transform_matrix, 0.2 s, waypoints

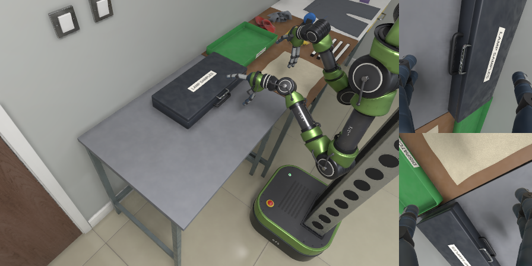R 478 -186 1022, 27 -14 -95, -85 43 -31, 126, tips 0 -75 145, 12 74 146, -12 74 146. L 532 139 958, 66 7 -75, 74 9 67, 126, tips 0 75 145, 12 -73 147, -12 -74 146. Base. Camera 115 1000 1761, 37 -52 -77, -77 -63 5
right matrix: -0.454 -0.848 0.274 0.478 -0.891 0.431 -0.141 -0.186 0.001 -0.308 -0.951 1.022; gripper: 0.126; thumb: 0.000 -0.075 0.145; index: 0.012 0.074 0.146; middle: -0.012 0.074 0.146
left matrix: -0.109 0.741 0.663 0.532 0.994 0.087 0.066 0.139 -0.008 0.666 -0.746 0.958; gripper: 0.126; thumb: 0.000 0.075 0.145; index: 0.012 -0.073 0.147; middle: -0.012 -0.074 0.146
base: 0.000 0.000 0.000

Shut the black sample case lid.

right matrix: -0.454 -0.848 0.274 0.478 -0.891 0.431 -0.140 -0.186 0.001 -0.308 -0.951 1.022
left matrix: -0.135 0.759 0.636 0.524 0.991 0.108 0.082 0.146 -0.007 0.641 -0.767 0.970
